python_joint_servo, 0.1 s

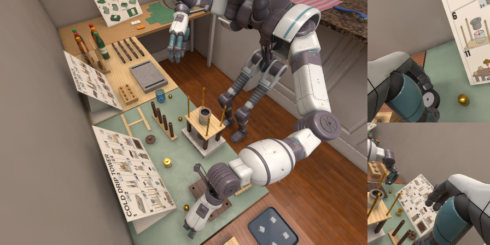R joints 135 52 -80 131 67 -61 54, 632 -20 393, 28 19 -94, 77 54 34, 73, tips 21 11 153, 34 104 154, 10 104 154. L joints 96 50 -59 68 50 -63 36, 944 512 74, 1 1 -100, -95 -32 -1, 41, tips 22 -25 153, 30 -86 154, 6 -86 155. Torso joints 389. Base. Camera 1012 570 861, -31 -48 -82, -81 59 -4
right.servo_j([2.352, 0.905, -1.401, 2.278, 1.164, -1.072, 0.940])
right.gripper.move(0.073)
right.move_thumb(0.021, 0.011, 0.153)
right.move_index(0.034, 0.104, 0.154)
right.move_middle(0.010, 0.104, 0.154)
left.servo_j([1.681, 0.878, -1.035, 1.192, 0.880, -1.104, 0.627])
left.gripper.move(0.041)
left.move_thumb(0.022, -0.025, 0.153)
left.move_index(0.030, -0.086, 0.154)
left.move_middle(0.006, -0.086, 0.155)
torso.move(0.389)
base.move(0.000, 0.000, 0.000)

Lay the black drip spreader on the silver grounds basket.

right.gripper.move(0.072)
right.move_thumb(0.022, 0.012, 0.153)
right.move_middle(0.010, 0.105, 0.154)
left.servo_j([1.681, 0.931, -1.018, 1.365, 0.889, -1.195, 0.681])
left.gripper.move(0.026)
left.move_thumb(0.023, -0.046, 0.149)
left.move_index(0.030, -0.074, 0.151)
left.move_middle(0.006, -0.077, 0.152)
